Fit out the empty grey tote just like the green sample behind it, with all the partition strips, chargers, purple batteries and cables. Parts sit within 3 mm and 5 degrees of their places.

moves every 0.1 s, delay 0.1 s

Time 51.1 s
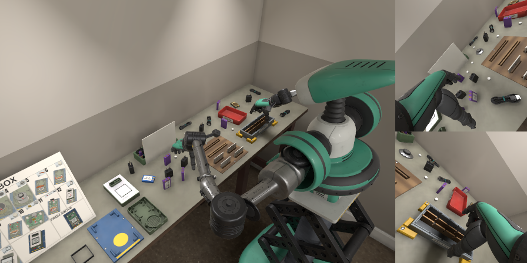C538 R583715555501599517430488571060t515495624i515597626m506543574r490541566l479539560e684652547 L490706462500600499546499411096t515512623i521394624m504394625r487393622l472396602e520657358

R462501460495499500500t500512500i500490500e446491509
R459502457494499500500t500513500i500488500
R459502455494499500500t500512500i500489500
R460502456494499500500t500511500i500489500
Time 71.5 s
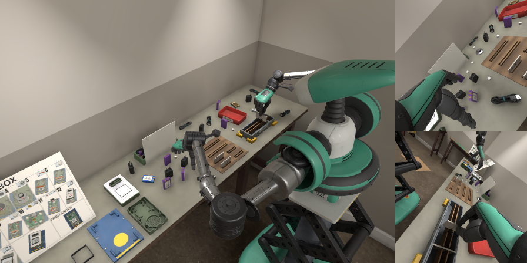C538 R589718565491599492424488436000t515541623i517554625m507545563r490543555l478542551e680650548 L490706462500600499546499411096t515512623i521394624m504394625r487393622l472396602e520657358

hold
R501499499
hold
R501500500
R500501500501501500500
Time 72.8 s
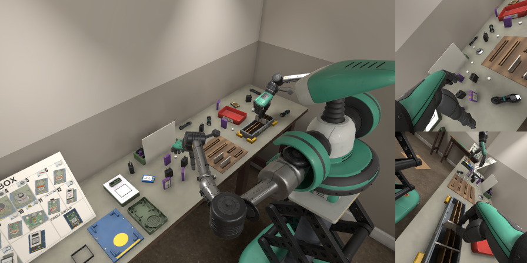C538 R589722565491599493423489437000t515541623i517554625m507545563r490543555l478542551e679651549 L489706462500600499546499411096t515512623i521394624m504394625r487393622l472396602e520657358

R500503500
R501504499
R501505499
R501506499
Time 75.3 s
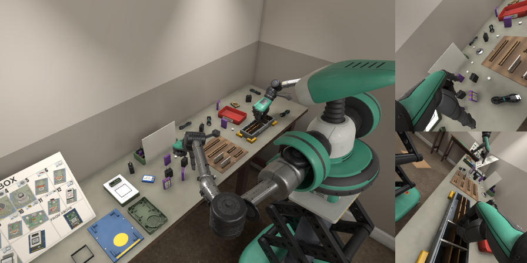C538 R589731565491599494423489437000t516541623i517554625m507545563r490543555l478542551e677654550 L490706462500600499546499411071t515512623i516395624m506457575r490461568l478461562e520657358

Rt499500500i500499500 Lt500489501i500511501
Rt500499500i500501500 Lt500488501i500511501
Rt500498500i500502500 Lt500487500i500513500
Rt501498500i500502500 Lt500488500i500513500
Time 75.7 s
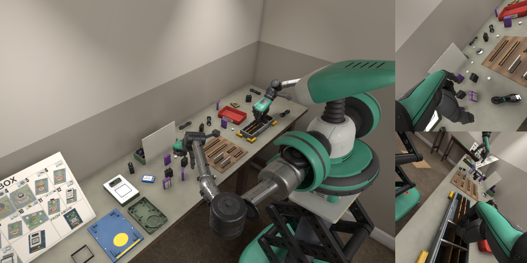C538 R589731565491599493423489437000t515539624i517555625m507545563r490543555l478542551e677654550 L490706462500600499546499411052t515499624i516408625m506457575r490460566l479461560e520657358

Rt501497500i500503500 Lt499487500i499513500
Lt500486500i500513500
Rt500497500 Lt500488500i500512500
Lt500490500i500512500
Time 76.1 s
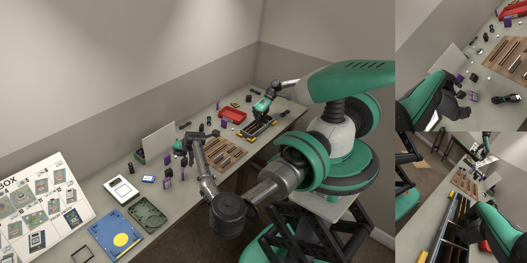C538 R589731565491599493423489437000t515537623i517558625m507545563r490543555l478542551e677654550 L489706462500600499546499411031t515485624i515422625m506457575r490460566l479461560e520657358

Lt500491500i500511500
Lt500491500i500511500
Rt501499500 Lt500490500i500505500
Lt500491500i500505500
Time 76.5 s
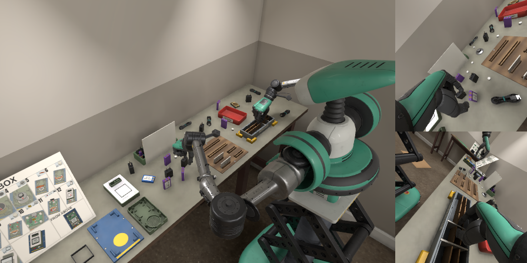C538 R589731565491599493423489437001t515536623i517558625m507545563r490543555l478542551e677654550 L489706462500600499546499411013t515474624i515436625m506457575r490460566l479461560e520657358

Lt500496500i500503500
Li500501500
Lt501494498i501508498m500500499r500500499l500500499
R501493499 L504497502t500498500i500501500r500500499
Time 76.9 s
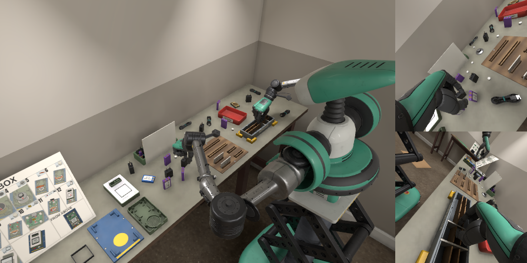C538 R589731565491599493423489437001t515536623i517558625m507545563r490543555l478542551e677654550 L489706462500600499546499411005t515468624i516439625m506457575r490460566l479461560e520657358

R502483499 L511492508500499500500t500495499i500505499
R507472502t501501501 L521495517500496500500t500491497i501509497m500500497r500500497l500500498
R514465505m500500502r500499501l500499501 L532506526500492500500t500501501i500498501m500500501r500500501l500500501
R522461508t499499501i499501500m500501504r500499502 L541515534500489500500t500504501m500500501r500500501l500500501
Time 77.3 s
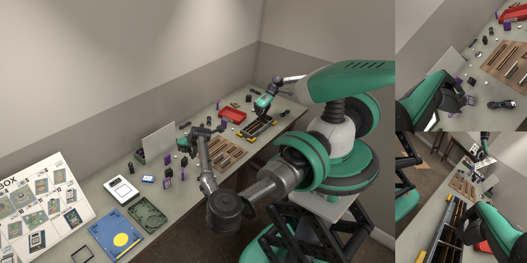C538 R592721566491599494423489437001t516536624i517558625m507545563r490543556l478542551e682651548 L498706469501600499551499414000t515461622i517447623m506457572r490460564l479461558e516657363

R529458511i499502500m500499506r500498506l501498505 L546519539500487500500i499493502
R531459512t499498500m500497506r500499504l501499503e523493490 L545519539500487501500e474501557
R529463511m500498505r500498507l501499503e519494491 L543517536500488501500e478500560
R525468509t500499500m499500505r500499505l500499504e514496493 L537516531501490500500e485502556
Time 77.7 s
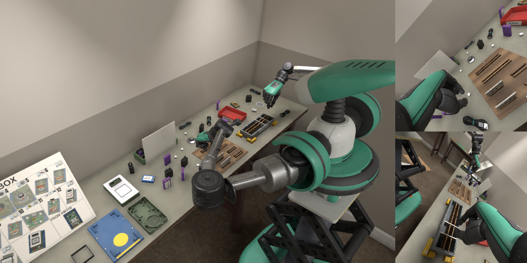C538 R603705570490599494423489437002t515534624i516560625m507543570r490541560l478540555e690650545 L514713483500600498564499424003t515466624i516440625m506457574r490460566l478461560e508657379

R521474508m499500502r500499505 L530516525501492500500
R516483506500500500500m500500502r500500502l500500504 L521516517500495500500
R510496503m500500501r500500501 L511517509
R505503500 L505514503
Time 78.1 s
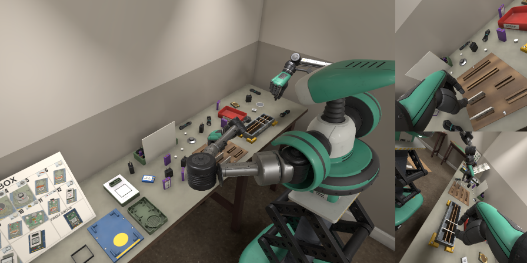C538 R611696574490599494423488437003t515534624i516560625m506543573r490540566l478539559e695649542 L526720493500600498572499430003t515467624i516440625m506457574r490460566l478461560e504659400

hold
R501500499
hold
hold
L500504499
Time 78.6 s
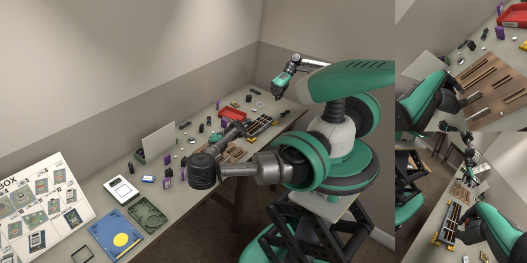C538 R612697574490599494423489437003t515534624i516560625m506543574r490540566l478539560e696649541 L526723494500600498572499430003t515467624i516440625m506457574r490460566l478461560e504661402

L499508499
L499511499
L500512499501500500500
L501512499
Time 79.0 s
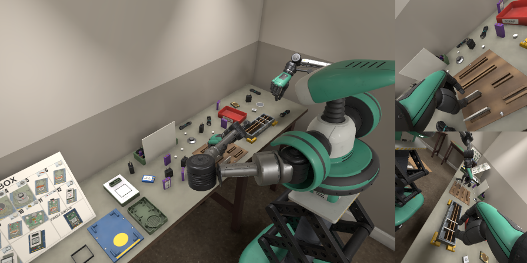C538 R612697574490599494423489437003t515534624i516560625m506543574r490540566l478539560e696649541 L526727493500600498572499430003t515467624i516440625m506457574r490460566l478461560e504662402

L500511499
L501509499
L501506499
hold
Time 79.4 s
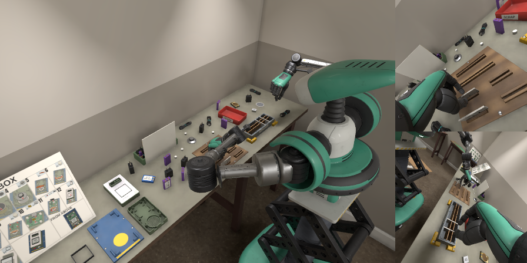C538 R612697574490599494423489437003t515534624i516560625m506543574r490540566l478539560e696649541 L526731493500600499572499430003t515467624i516440625m506457574r490460566l478461560e504665402

L500500500
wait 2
Lt500498500i500503500
Lt500496500i500505500
Lt500496500
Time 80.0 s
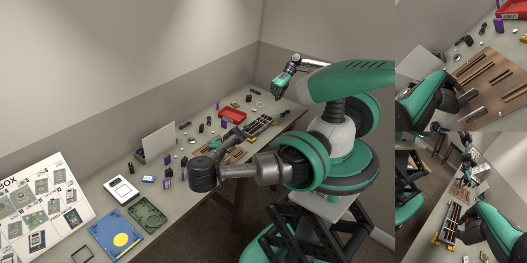C538 R612697574490599494423489437003t515534624i516560625m506543574r490540566l478539560e696649541 L526732493500600499572499430002t515466624i516441626m506457574r490460566l478461560e504665402

Lt500496500i501505500
Lt500496500i501505500
Lt500496500
Lt500499500i500503499
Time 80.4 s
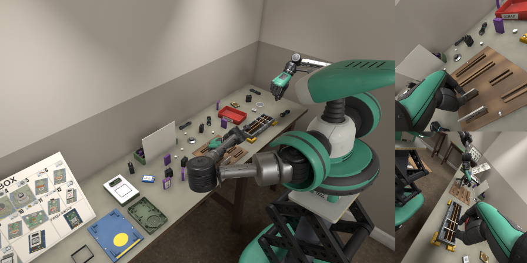C538 R612697574490599494423489437003t515534624i516560625m506543574r490540566l478539560e696649541 L526732493500600499572499430000t515462624i517446626m506457574r490460566l478461560e504665402

Lt500494498i501507497m500500499r500500499l501500499
Lt501489496i502511495m500500497r500500497l501500497
Lt501486494i502511495
L501499499i502509496m500500497r500500497
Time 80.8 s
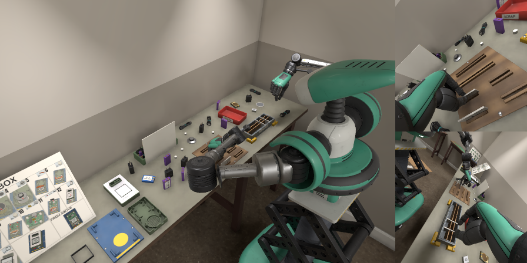C538 R612697574490599494423489437003t515534624i516560625m506543574r490540566l478539560e696649541 L526732494500600499572499430000t515463625i517450625m506457572r490460564l479461558e504665402

L501495499t501486495i501509496m500500497r500500497l501500497
L501490499t501487495i501508496m500500497e499493499
L501485499i501508496m500500497r500500497
L501483499m500500497r500499497l500500498
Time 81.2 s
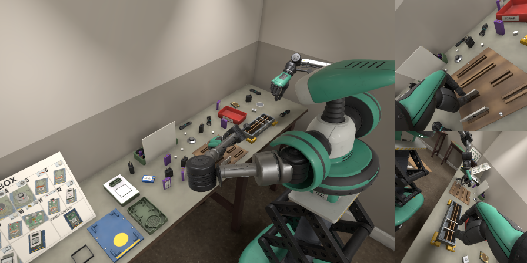C538 R612697574490599494423489437003t515534624i516560625m506543574r490540566l478539560e696649541 L526729493500600499572499430000t515463624i517450625m506457569r490460561l479461555e504663402

L501484499
L501487499t502486496m500500497r500499497l500499498
L500489499
L500491500
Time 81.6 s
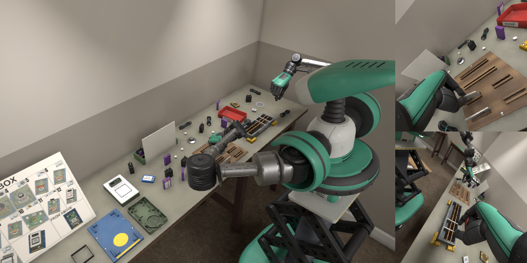C538 R612697574490599494423489437003t515534624i516560625m506543574r490540566l478539560e696649541 L526723493500600499572499430000t515463624i517451625m506456565r490459558l479460553e504661401

Lm500499498r499499499l500499499
L501498499
hold
Lt503486495i501507497m500499499r500498499l500499499
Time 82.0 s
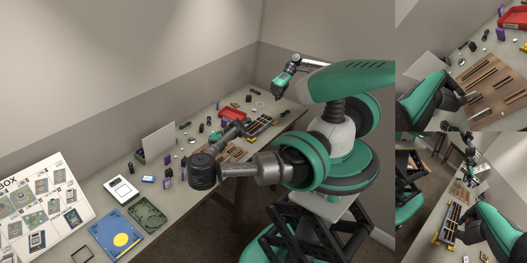C538 R612697574490599494423489437003t515534624i516560625m506543574r490540566l478539560e696649541 L526721493500600499572499430000t515463625i517451625m506456563r490458557l478459552e504660401

L501499500500501500500
L505492505500503500500
L512486513500506500500
L522487524500513500500e500493524
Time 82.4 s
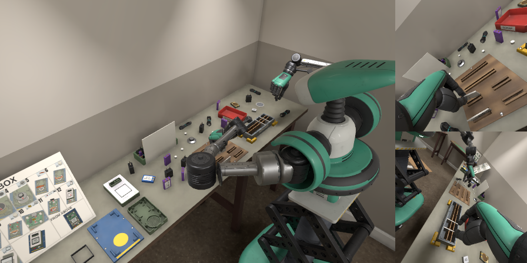C538 R612697574490599494423489437003t515534624i516560625m506543574r490540566l478539560e696649541 L527719495500600499570499428000t515463624i517451625m506455562r490457556l478458551e504660402

L531493535500522500500e501495532
L538495542501531500500e503497535
L541496545501537500500e505498537
L541495546501541500500e507498537
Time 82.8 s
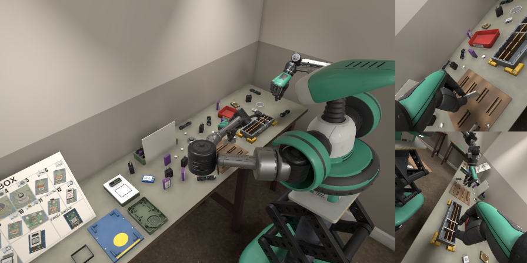C538 R612697574490599494423489437003t515534624i516560625m506543574r490540566l478539560e696649542 L543716513500600499532499405000t515463624i517451625m506455562r490457556l478458551e505657418

L541495545501542500500e510499539
L541495546502542500500e514500542
L541496546502540499500
L538496543502535499500
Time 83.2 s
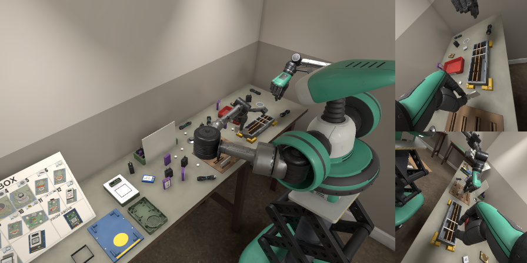C538 R612697574490599494423489437003t515534624i516560625m506543574r490540566l478539560e696649541 L561714533499600499472499404000t515463624i517451625m506455562r490457556l478458551e511657437

L535498539502528499500
L528504532502520499500
L521510523501513500500
L512515512501506500500
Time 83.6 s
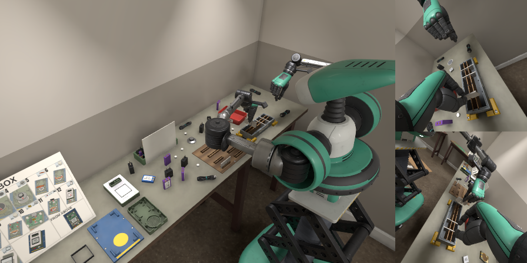C538 R612697574490599494423489437003t515534624i516560625m506543574r490540566l478539560e696649541 L572715546500600500444500417000t515463624i517451625m506455562r490457556l478458551e519661450

L505515504t504485495i501506497
L500510500e500503500
hold
L500500499
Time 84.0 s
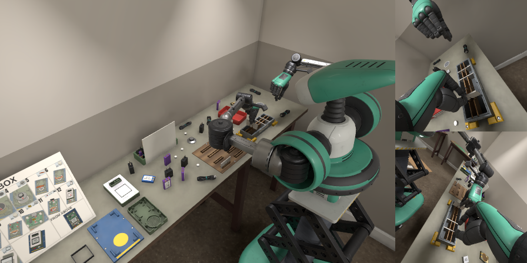C538 R612697574490599494423489437003t515534624i516560625m506543574r490540566l478539560e696649541 L574720548500600501442501419000t516463624i517450625m506455562r490457556l478458551e523664454

hold
L501500500
L501502500500502499500
L501504500500504499500
L501505500
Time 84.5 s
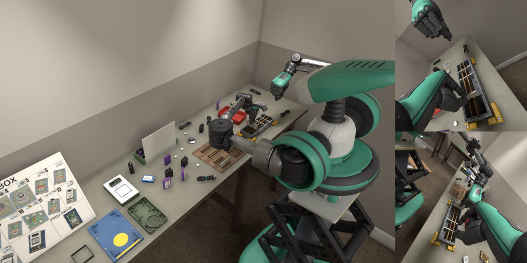C538 R612697574490599494423489437003t515534624i516560625m506543574r490540566l478539560e696649541 L575721549501600501441501419000t516463624i517450625m506455562r490457556l478458551e523665454

L501504500
L501504499
L500504499
L500503499
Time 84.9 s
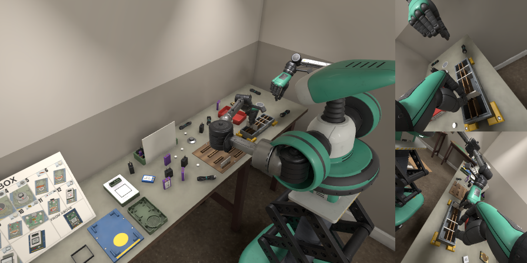C538 R612697574490599494423489437003t515534624i516560625m506543574r490540566l478539560e696649541 L575723549501600501439502421000t516463624i517450625m506455562r490457556l478458551e523667454

L500503499
L501503499
L501503499
L501504499
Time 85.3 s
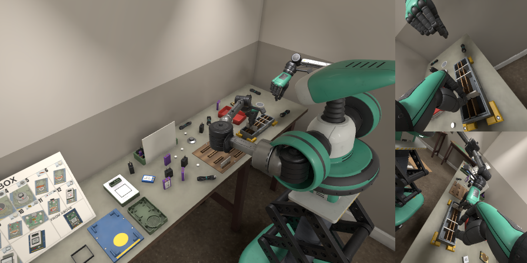C538 R612697574490599494423489437003t515534624i516560625m506543574r490540566l478539560e696649541 L575724549501600501439502421000t516463624i517450625m506455562r490457556l478458551e524667454

L500505499
L500505500
L501505500
L501505499
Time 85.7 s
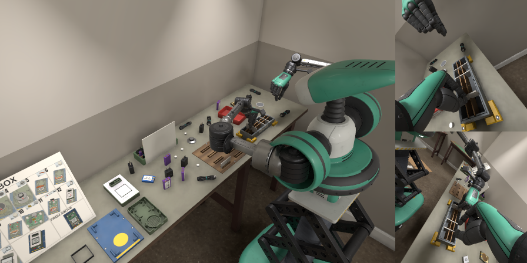C538 R612697574490599494423489437003t515534624i516560625m506543574r490540566l478539560e696649541 L575727549501600501439502421000t516463624i517450625m506455562r490457556l478458551e524668454

L501505499
L500505499
L501505499
L500505499
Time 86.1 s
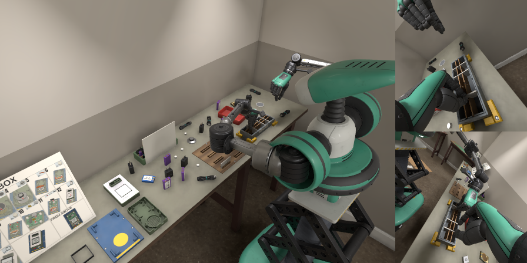C538 R612697574490599494423489437003t515534624i516560625m506543574r490540566l478539560e696649541 L575729549501600501439502421000t516463624i517450625m506455562r490457556l478458551e524670454

L500505499
L500506499
L501505499
L501503500
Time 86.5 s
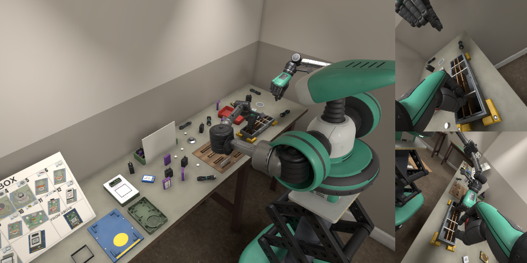C538 R612697574490599494423489437003t515534624i516560625m506543574r490540566l478539560e696649541 L575732549501600501439502421000t515463624i517450625m506455562r490457556l478458551e524671454

hold
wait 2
L500500500
hold
hold
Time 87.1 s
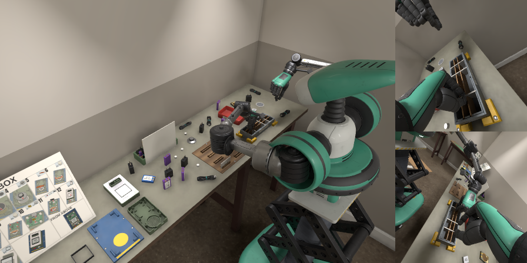C538 R612697574490599494423489437003t515534624i516560625m506543574r490540566l478539560e696649541 L575732549501600501439502421000t516463624i517450625m506455562r490457556l478458551e525671454

hold
Lt502490497i500503499
Lt500498500i500501500
Lt500501500i500499500
Lt500502500i500499501
Lt501502500i500498501
Lt500502500i499497501
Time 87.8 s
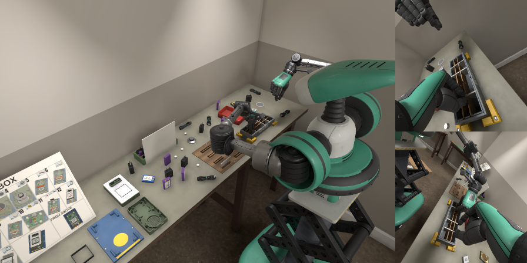C538 R612697574490599494423489437003t515534624i516560625m506543574r490540566l478539560e696649541 L575732549501600501439502421000t515465625i517449625m506455562r490457556l478458551e525671454

L501499499t500507500i498490501m500501503r500502502l500501502
Lt500509499i498488500m500502507r500503504l500501503
Li499490499m500502508r500502507l501503504
Lt500506499m500500504l501501505
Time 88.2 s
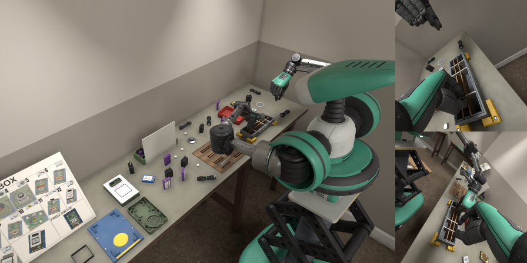C538 R612697574490599494423489437003t515534624i516560625m506543574r490540566l478539560e696649541 L575732549501600501439502421006t515470625i516442626m506456565r490459558l478459552e525671454

Lt501504500m500500502r500500503
Li499497500m500500502r500500502l500500503
Lm500500502r500500502
Lt501501501i499497501m500500502r500500502l500500502
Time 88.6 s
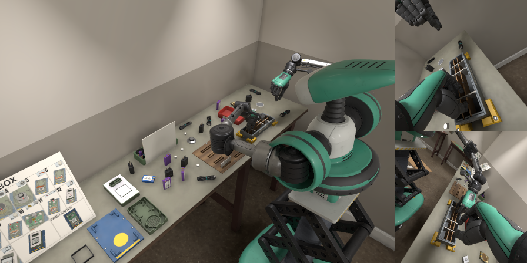C538 R612697574490599494423489437003t515534624i516560625m506543574r490540566l478539560e696649541 L575732549501600501439502421013t514475624i515438625m506456572r490459564l478461558e525671454

Li499497501m500500502r500500502
Lt502500501l501500501
Lm500500502
hold
hold
Lt502500500
hold
hold
Lt503500500
hold
Lt503499500
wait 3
Li500499501
hold
hold
Li499499500
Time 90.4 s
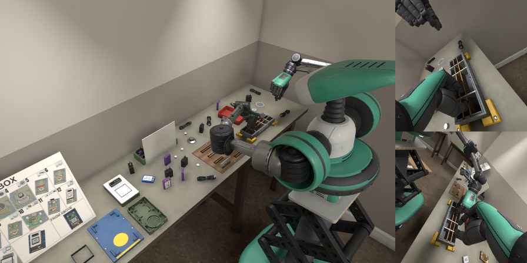C538 R612697574490599494423489437003t515534624i516560625m506543574r490540566l478539560e696649541 L575732549501600501439502421012t515474624i516437626m507457574r490459566l479461559e525671454

L500496499
L499486497500500500500
L495478491500504500500
L486478477499513500500
L478485463499522500500t500499500i500501499
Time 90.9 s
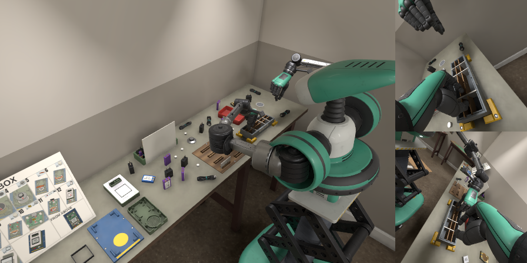C538 R612697574490599494423489437003t515534624i516560625m506543574r490540566l478539560e696649541 L574727547501600501437502422012t516474624i515436626m507457574r490459566l479461559e523670453

L472491455499531500500t498498500
L470494453499538500500t498497500e487504478
L472495454499541500500t499496500e491501485
L474496456499541500500e495500491
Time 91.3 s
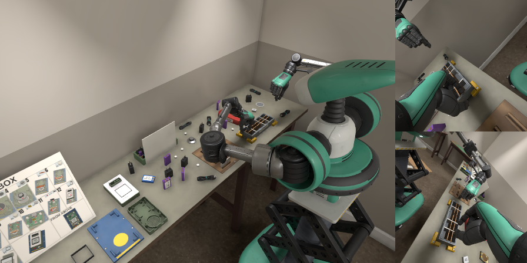C538 R612697574490599494423489437003t515534624i516560625m506543574r490540566l478539560e696649541 L562722530501600500410501456010t516472624i515438625m507457575r490459566l479461559e515671442

L474496458499541500500e497499495
L473495458499541501500e497496496
L473496456499541501500e495495493
L473496456498539500500t499500500e494495491
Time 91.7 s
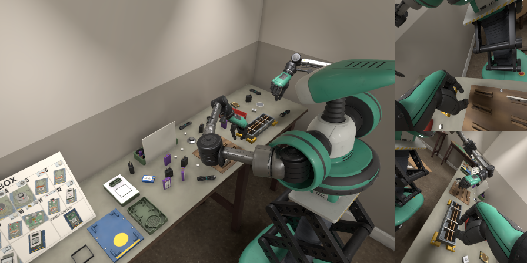C538 R612697574490599494423489437003t515534624i516560625m506543574r490540566l478539560e696649541 L551720512501600500401501514007t516469624i515438625m507457575r490459566l479461559e513670438

L474496458498534500500e494495489
L476497461499528501500e493495485
L480499466499521501500e492490483
L485505474498514501500e494490487
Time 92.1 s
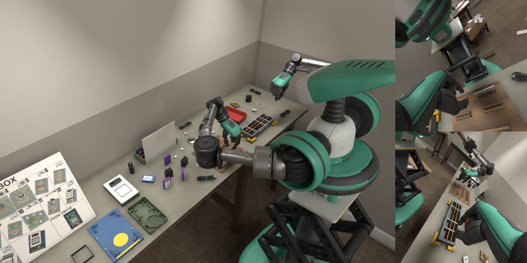C538 R612697574490599494423489437003t515534624i516560625m506543574r490540566l478539560e696649541 L539718495501600500420500560007t515469624i515438625m507457575r490459566l479461559e509668431

L492511485499507500500e497496493
L497512494499503500500
hold
L501502499
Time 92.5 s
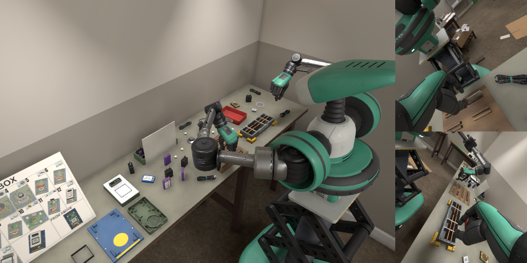C538 R612697574490599494423489437003t515534624i516560625m506543574r490540566l478539560e696649541 L535722487500600499429501570007t515469624i515438625m507457575r490459566l479461559e508666427

L501500499
hold
L500501499t500498500i500502501
L500505499t500495499i500503500m500500499
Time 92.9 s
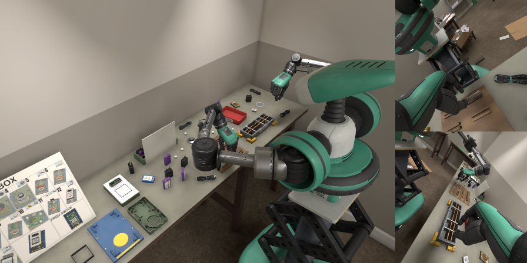C538 R612697574490599494423489437003t515534624i516560625m506543574r490540566l478539560e696649541 L535723487500600499429501570007t515469624i515438625m507457575r490459566l479461559e508666428

L500509499t500499500i500500501m499500500
L501511499t500499500i500501500
L501512499
L501512499
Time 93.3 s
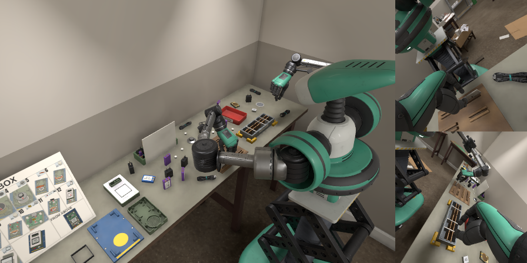C538 R612697574490599494423489437003t515534624i516560625m506543574r490540566l478539560e696649541 L535728487500600499429501570004t515467624i515439626m506457574r490459566l479461559e508669428

L500510499
L500507499
L501505499
hold
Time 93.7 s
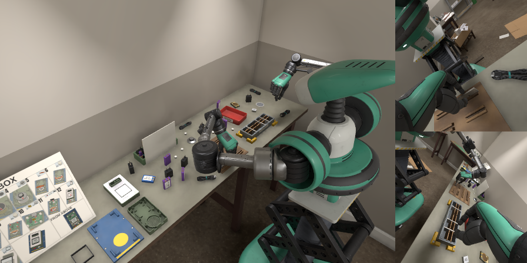C538 R612697574490599494423489437003t515534624i516560625m506543574r490540566l478539560e696649541 L535731487500600499429501570003t515467624i516440626m506457574r490459566l479461559e508670428

hold
hold
Lt500496500i500505500
Li501506500
Lt500496500i501506500
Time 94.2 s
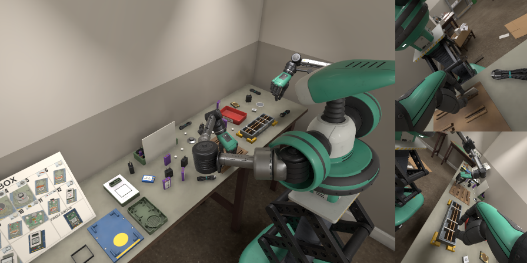C538 R612697574490599494423489437003t515534624i516560625m506543574r490540566l478539560e696649541 L535731487500600499429501570000t515464624i516443626m506457574r490459566l479461559e508670428

Lt500496500i501507499
Lt500496500
Lt500499500i500502500
Lt501495498i501505498m501500499
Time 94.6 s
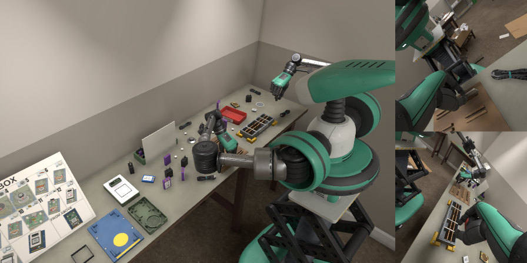C538 R612697574490599494423489437003t515534624i516560625m506543574r490540566l478539560e696649541 L535731487500600499429501570000t515462625i516446626m506457574r490459566l479461559e508670428

Lt501491496i502511496m501500497r500500497l500500498
Lt501487495i502514494
Li502513495m500500497r500500497l501500497
L500498499m500500497r500500497
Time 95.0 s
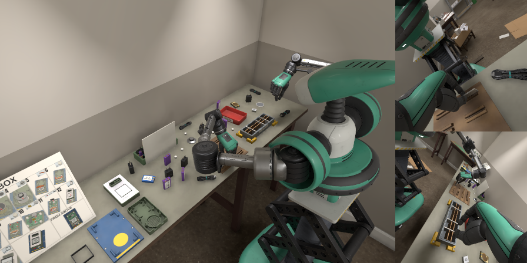C538 R612697574490599494423489437003t515534624i516560625m506543574r490540566l478539560e696649541 L535731487500600499429501570000t515461624i516448625m507456572r490459563l479461558e508670428

L500493500m500500497l501499498
L501488500m500500497r500500497l500500498
L501485499
L500483499m500500497r500499497l500500498
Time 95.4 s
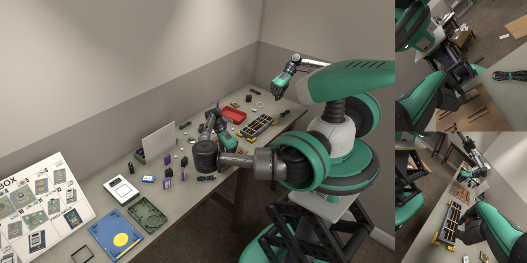C538 R612697574490599494423489437003t515534624i516560625m506543574r490540566l478539560e696649541 L535728487500600499429501570000t515461624i517448625m506456568r490460560l479460555e508669428

L500484499
L501487499t502488496m500500497r500499497l500499498e499492500
L501491499
L500493499m500499498r500499498l500499498
